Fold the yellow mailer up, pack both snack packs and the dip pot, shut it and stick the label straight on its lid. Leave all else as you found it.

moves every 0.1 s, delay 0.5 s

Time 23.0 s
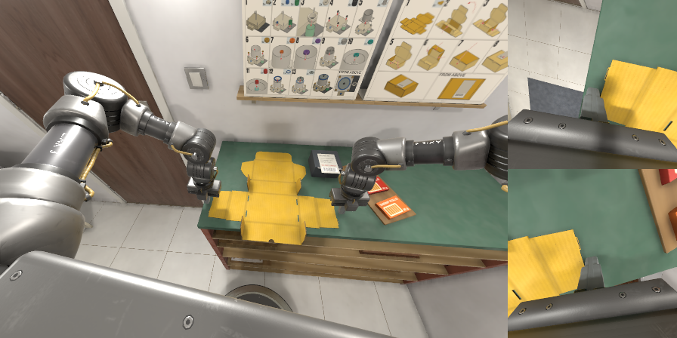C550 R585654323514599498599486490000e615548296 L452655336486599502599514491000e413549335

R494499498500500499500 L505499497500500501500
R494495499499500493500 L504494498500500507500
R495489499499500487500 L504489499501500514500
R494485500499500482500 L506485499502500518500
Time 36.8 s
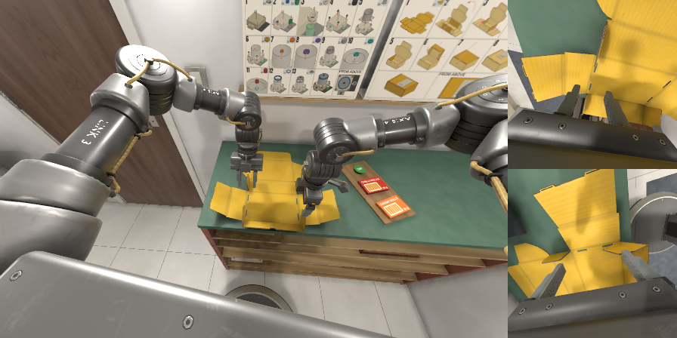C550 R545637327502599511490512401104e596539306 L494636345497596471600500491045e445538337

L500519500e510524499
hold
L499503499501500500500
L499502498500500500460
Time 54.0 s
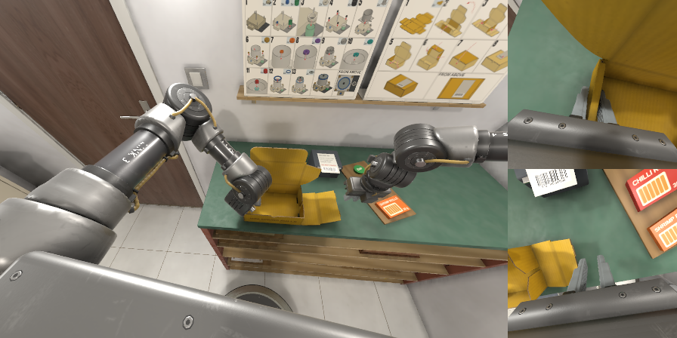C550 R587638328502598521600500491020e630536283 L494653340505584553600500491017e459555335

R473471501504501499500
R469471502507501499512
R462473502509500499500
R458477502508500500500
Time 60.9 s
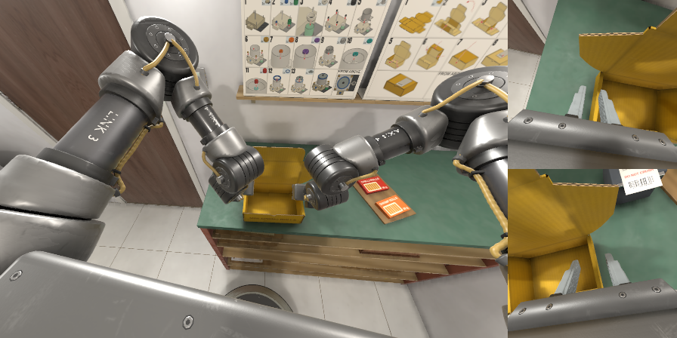C550 R545631331504586551600500493054e588538308 L485630337505586551600500490025e459528332

L465496513
hold
hold
hold
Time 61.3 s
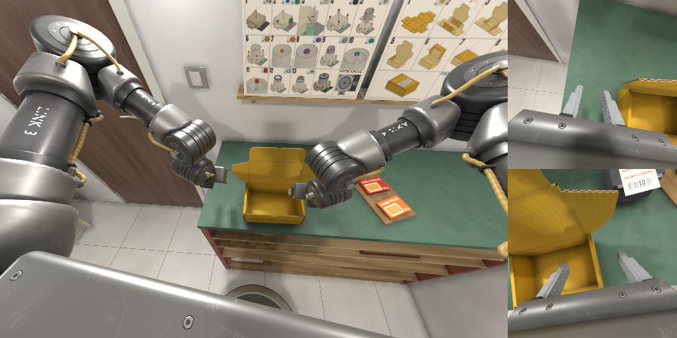C550 R545630329504587550600500493088e588533306 L465627346509586550599499484035e421527332

hold
L499501498
hold
R497500497
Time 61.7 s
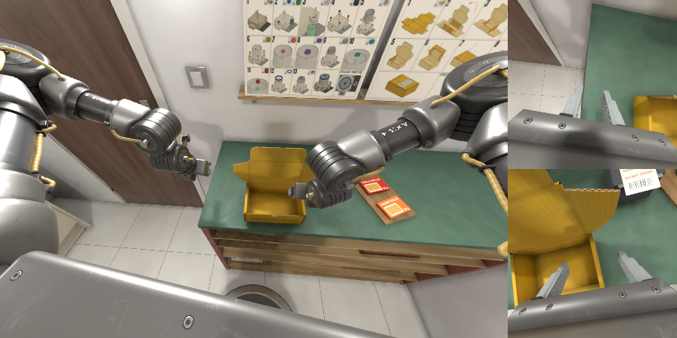C550 R545630330504586550600500493088e589533307 L453626352511586550598499480035e395532325

R498500496
hold
hold
R499501498
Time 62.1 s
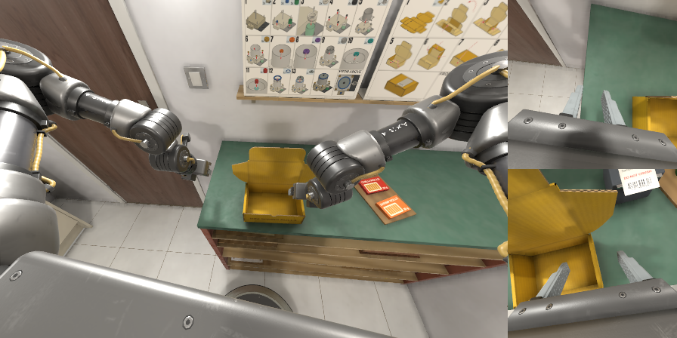C550 R545630330504586550600500493088e588533307 L453626352511586550598499480035e394532325

hold
R505501498499502500500
R525499498498509501500
R546498498497516502500
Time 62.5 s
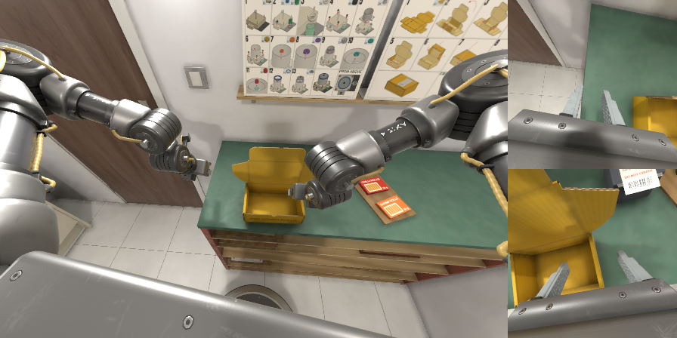C550 R544630329504586550600500493088e587533307 L453626352511586550598499480035e394532325

R560498497497520502500
R562498497497521503500e554498476
R562498497497521503500
R560497497497521502500
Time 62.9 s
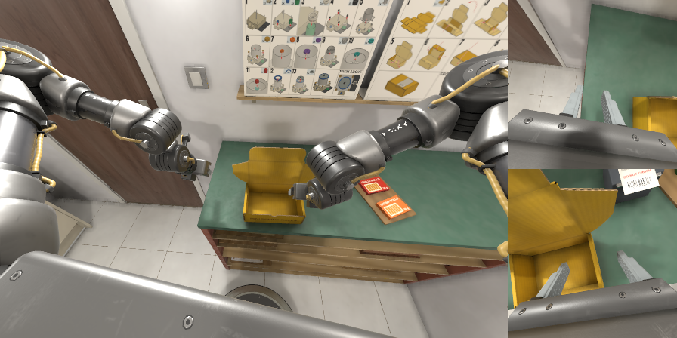C550 R546630329504587549600500491088e588533307 L453626352511586550598499480035e394532325

R559497497496521502500
R560497497496522502500
R560497497496522502500e536501471
R560498497497521502500e530502473
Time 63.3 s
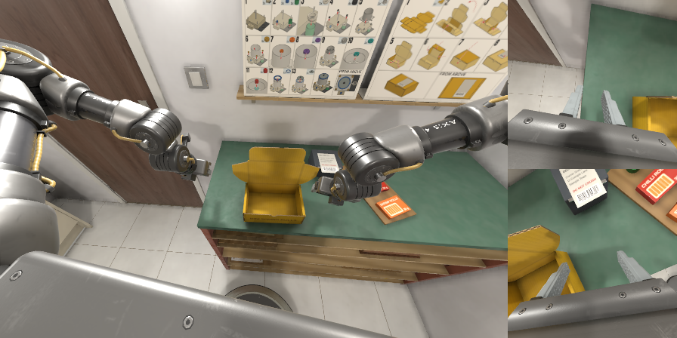C550 R568629329514589543594503465088e604531300 L453626352511586550598499480035e394532325

R559501497497521502500e527505475
R559505497497522502500e523511479
R558512497496522503500e517514485
R556519497496522503500e511517492
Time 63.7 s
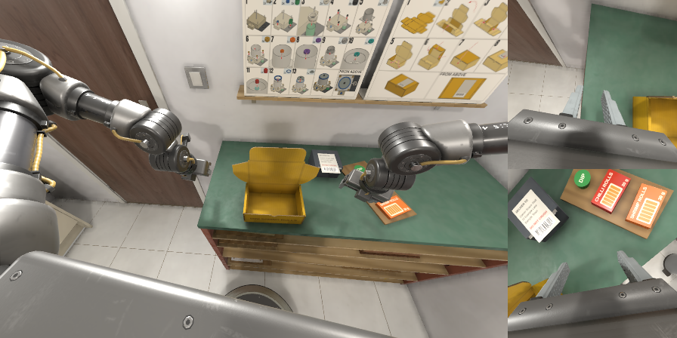C550 R592628328522592533580503439088e623531288 L453626352511586550598499480035e394532325

R552527497497522502500e507523498
R546528497497520502500e505531502
R528520497498512501500e502526504
R511508498
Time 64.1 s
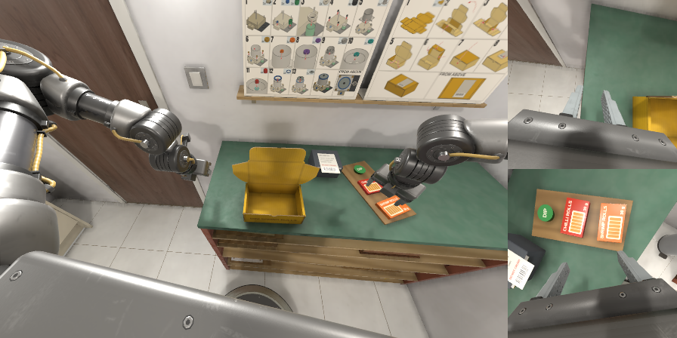C550 R615628327527594522558502419088e635532276 L453626352511586550598499480035e394533325

hold
hold
hold
hold
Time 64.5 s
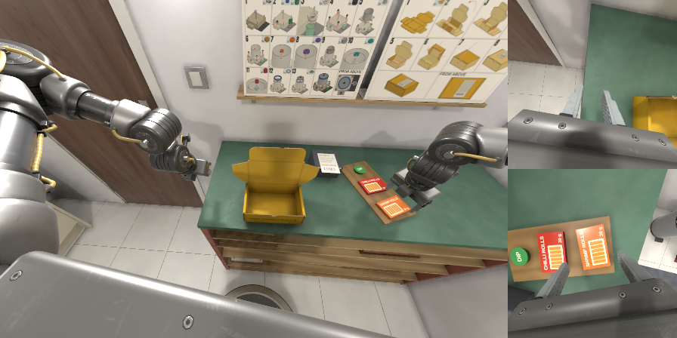C550 R635638326527596509534500406088e640539271 L453626352511586550598499480035e394533325

hold
R501501499
R501501499
R501501499
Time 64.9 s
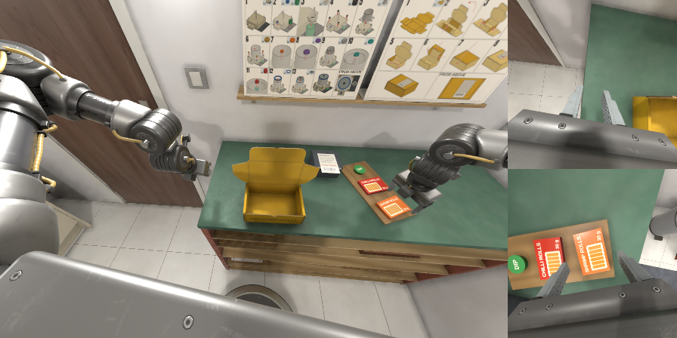C550 R636639326528596509532500405088e641542271 L453626352511586550598499480035e394533326

hold
hold
hold
R500516499
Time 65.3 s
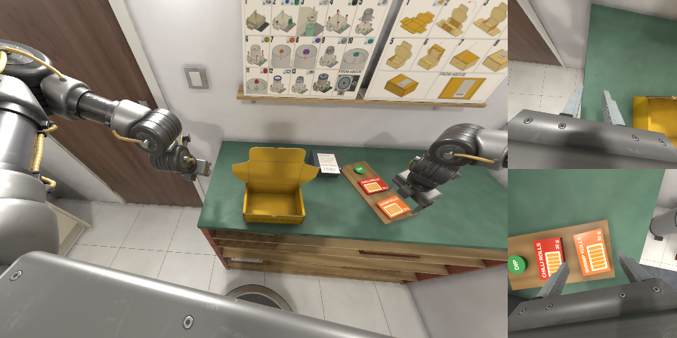C550 R636639326528596509533500405088e641542271 L453626352511586550598499480035e394533325

R499530501501499500500
R499536500
R500529500e495526509
R500522499e495523509
R500516498
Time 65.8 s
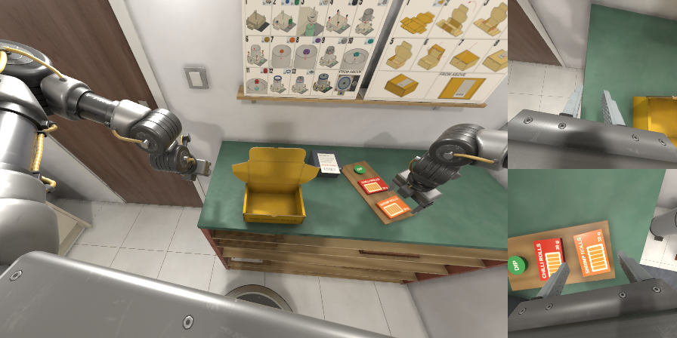C550 R637639327528596509533500405088e641542271 L453626352511586550598499480035e394533325

R499509498
hold
hold
R500500499500500500496
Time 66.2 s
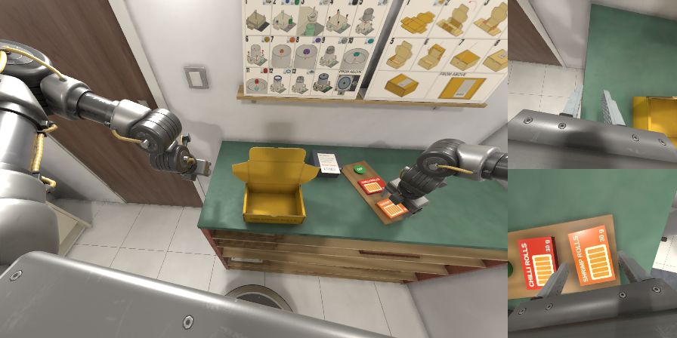C550 R637652327527596510533500406088e640550272 L453626352511586550598499480035e394532325

hold
hold
R499500498500500500496
hold
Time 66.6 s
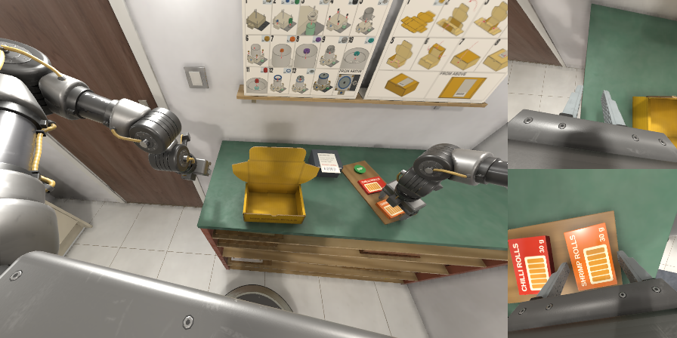C550 R637654327527596510533500406088e640553273 L453625352511586550598499480035e394532325

R499500498500500500496
hold
R500500499500500500496
hold
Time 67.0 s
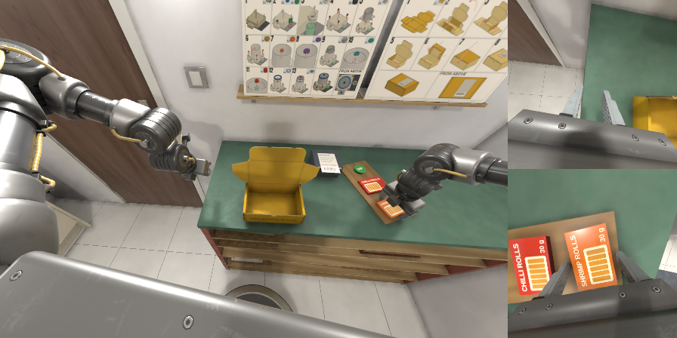C550 R637654327527596510534500406080e640553273 L453625352511586550598499480035e394532325

R500501499500500500496
hold
R499501498500500499496
hold
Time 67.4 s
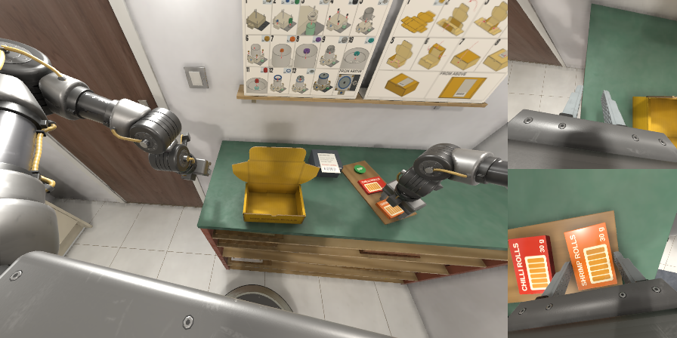C550 R636654327527596510534500406072e640553273 L453626352511586550598499480035e394532325

R500501498500500500500
R500499498500500500506
R499491498
R498480499
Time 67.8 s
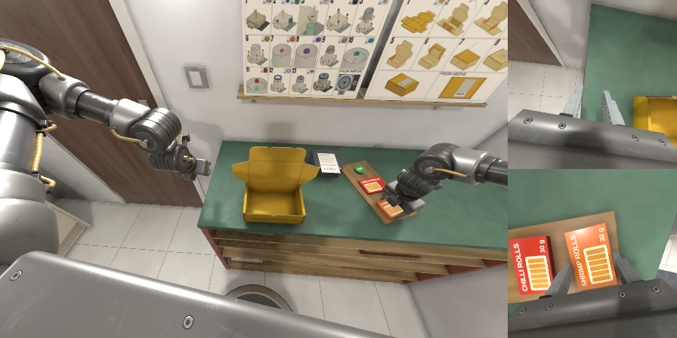C550 R637654327527596510534500406069e640553273 L453626352511586550598499480035e394532325

R492465498500496500500
R487457497500493500500
R489469496500494500500
R495486497
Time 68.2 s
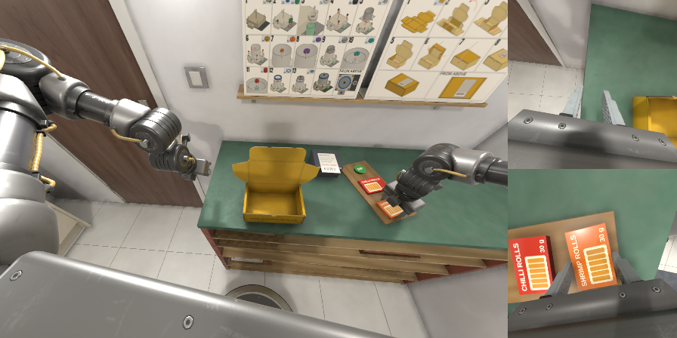C550 R637654327528596510534500406069e640553273 L453626352511586550598499480035e394532325

hold
hold
hold
R486482496500494500500
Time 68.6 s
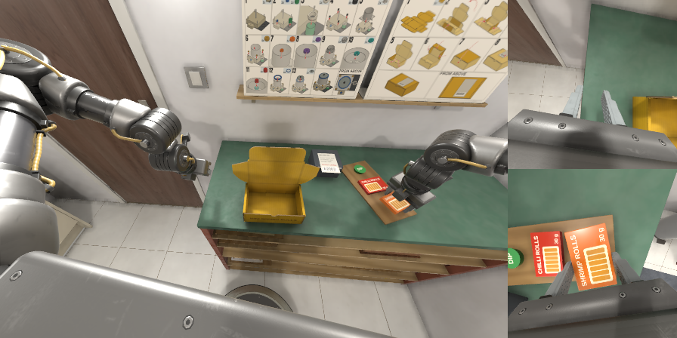C550 R633641327527595512539500408069e642547271 L453626352511586550598499480035e394532325

R471465493500488500500
R456463489500484500500e489471509
R448475484500484500500e483472516
R443487481500485500500e479480522
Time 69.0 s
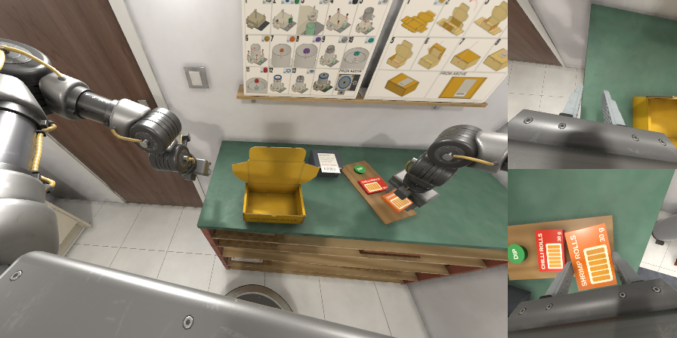C550 R633639327527596512540500408069e642545270 L453626352511586550598499480035e394532325

R441496479499486500500e477489526
R440500479499486500500e472493531
R440500479499485500500e464486534
R440500479500485500500e459486535
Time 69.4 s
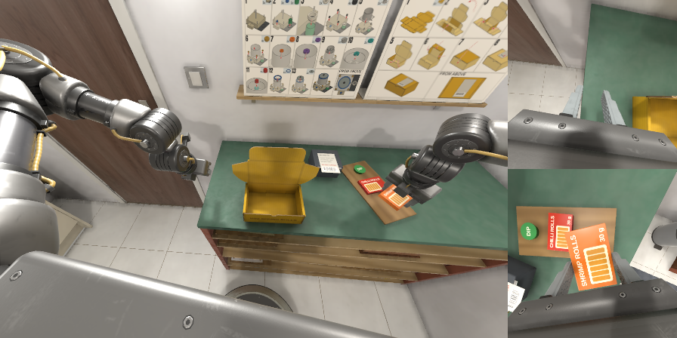C550 R621629325525595516554500416069e641539270 L453626352511586550598499480035e394532326

R440501478500486500500e457489535
R439501479500486501500e452496535
R440501481499486501500e449498533
R439501484499485500500e440493531
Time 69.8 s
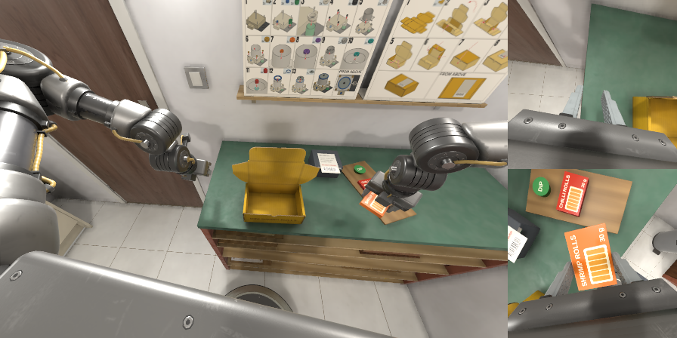C550 R599626317522595521569500428069e633532278 L453626352511586550598499480035e394533325

R438501488500485500500e435489526
R437500493500486500500e438492520
R437500497500486500500e447499516
R438501499500486500500e451503512
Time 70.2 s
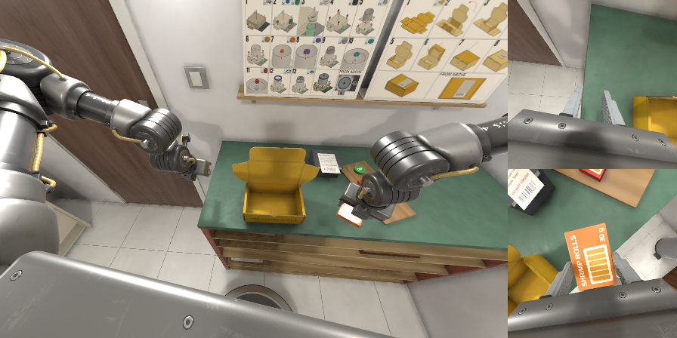C550 R576626310517595525582500443069e616526291 L453626352511586550598499480035e394533325

R438501501500485501500
R437501501500485501500
R437500502500485501500
R437501502500486500500
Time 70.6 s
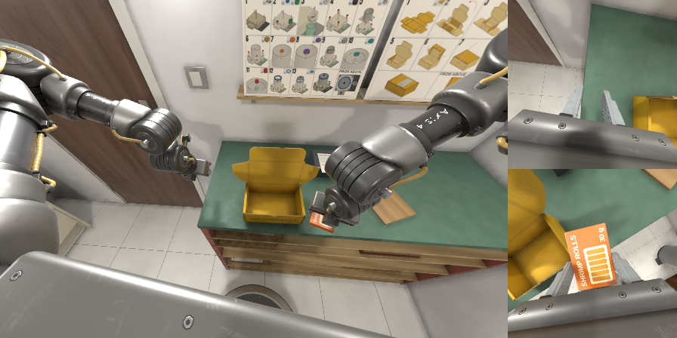C550 R552626307512596527591500460069e589521303 L453626352511586550598499480035e394532325

R442501501500487500500
R462500500501491501500
R484500499
hold
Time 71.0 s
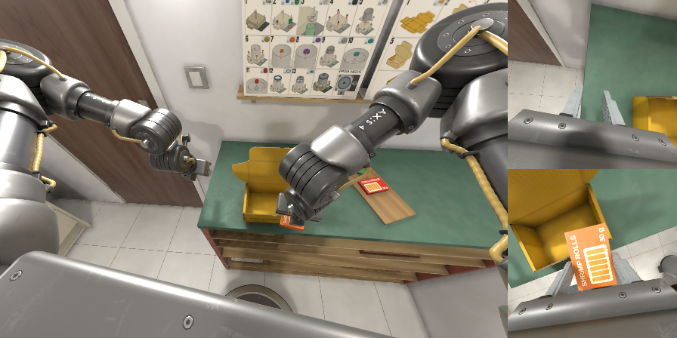C550 R528626308506596528598500479069e567522306 L453626352511586550598499480035e394532325

R502501498500500500500
hold
hold
R501507519e514508504
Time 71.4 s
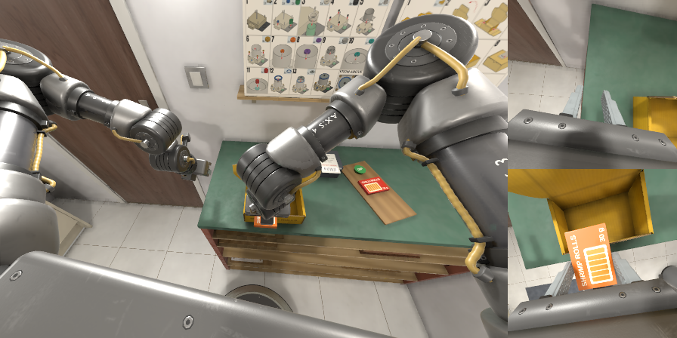C550 R509626309502596529600500493069e552524307 L453626352511586550598499480035e395532325

R503515538500499500500e520517507
R504524550500499500500
R504529546500499500500
R503538532
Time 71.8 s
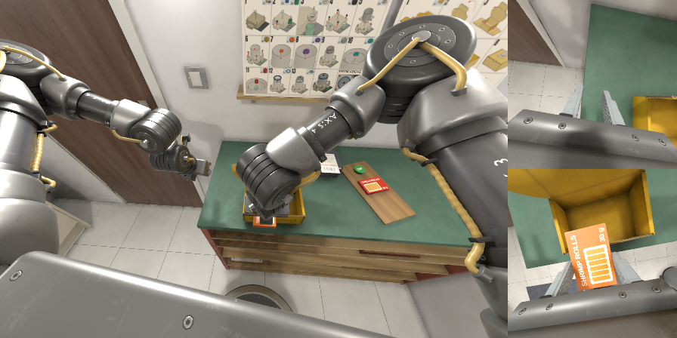C550 R509627309501596529600500494069e551525307 L453626352511586550598499480035e394532325

R502545517
R500544506e504543506
R500537502e507542504
R500527500e505533503
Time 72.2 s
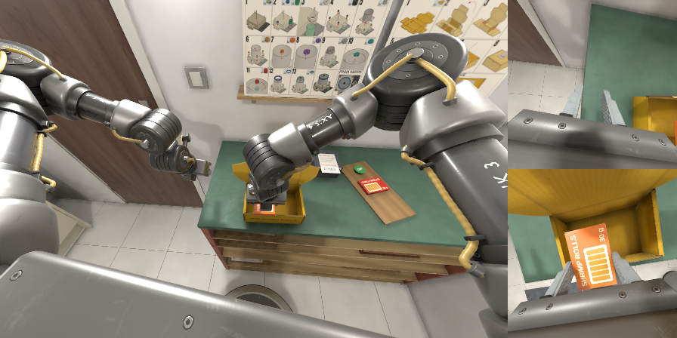C550 R510633324502596529600499495069e555529308 L453626352511586550598499480035e394533325

R501520499500500500512
R500511499
hold
hold
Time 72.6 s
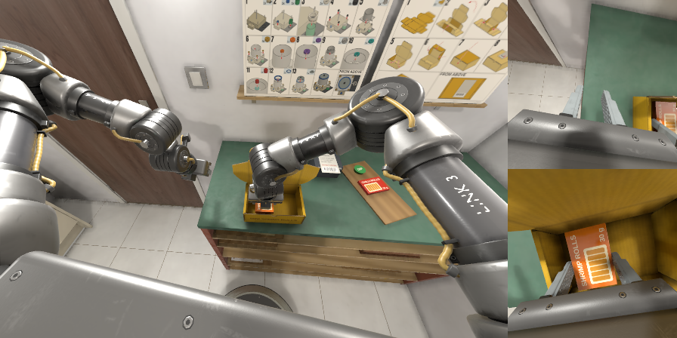C550 R510649331502596529600499495069e557543311 L453626352511586550598499480035e394532325

R500500498
hold
hold
hold
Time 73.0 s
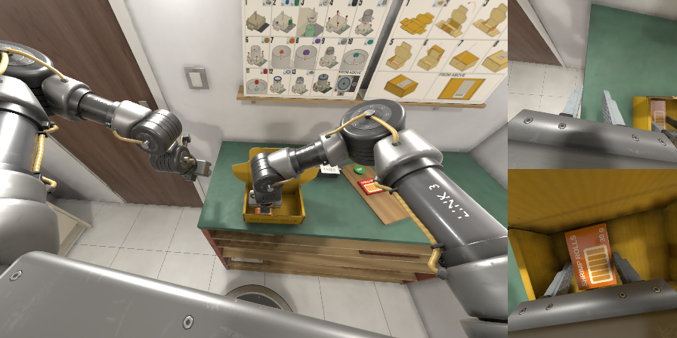C550 R510656331502596529600499495078e557553312 L453627352511586550598499480035e394533325

hold
R500500498
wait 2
R500486497
R501472496
R505457496
R511452495500501500500
R524455494500506500500
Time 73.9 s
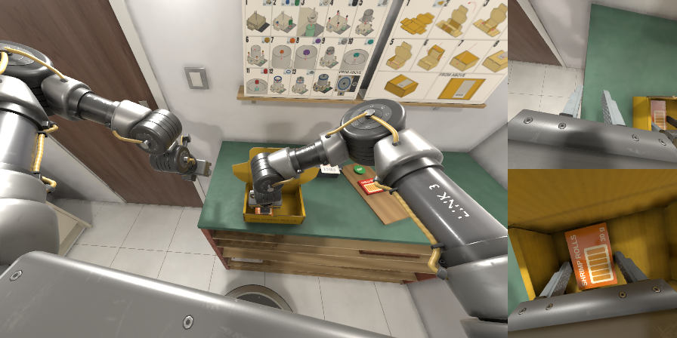C550 R510656331502596529600499495081e557553312 L453626352511586550598499480035e394533325

R538464492500512500500
R550476492500516500500e542480494
R556486493500517500503e545487493
R560492493500517499500e548490491
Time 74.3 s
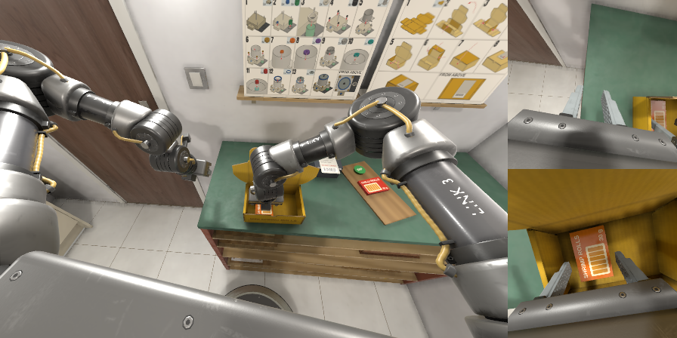C550 R511647330502596529600500495081e559546311 L453626352511586550598499480035e394533325

R560494493500517499500
R559494493499517500500
R560494494500518500500
R560495499500518500500
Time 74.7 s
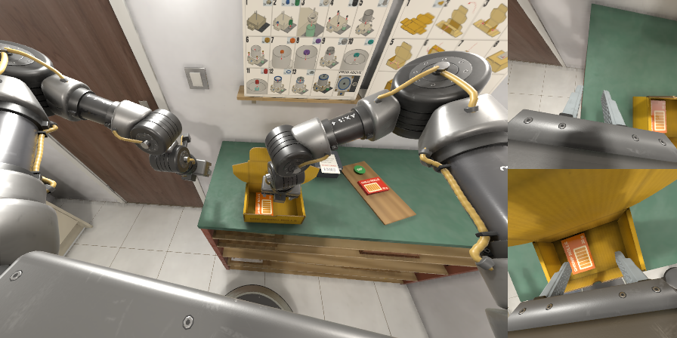C550 R524632328505596529598500482081e571533310 L453626352511586550598499480035e394533325

R559496505500518499500
R557498513500517499500e539502482
R554499519500517500503e531503484
R552500525500517500500
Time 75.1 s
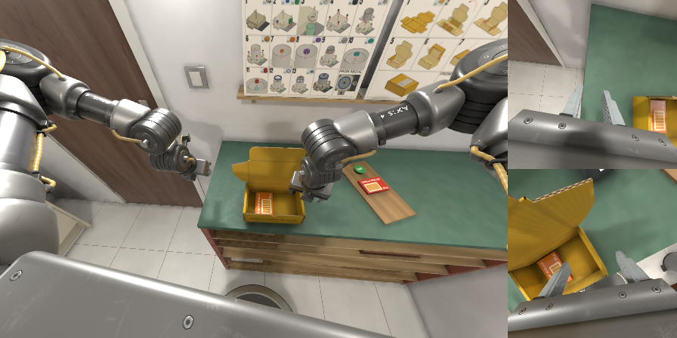C550 R547628326512596527592500460084e589528305 L453626352511586550598499480035e394532325

R552500527500517500500
R552501527500517499500
R552501527500517499500
R551503527500518500500
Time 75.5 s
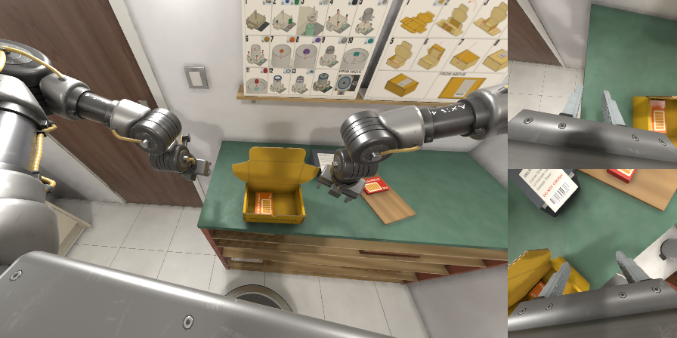C550 R570626328518596523579500439084e607528297 L453626352511586550598499480035e394532325

R552507525501518500500
R552514521501518500500
R551520517501517499500
R550527513500518499500e490528513
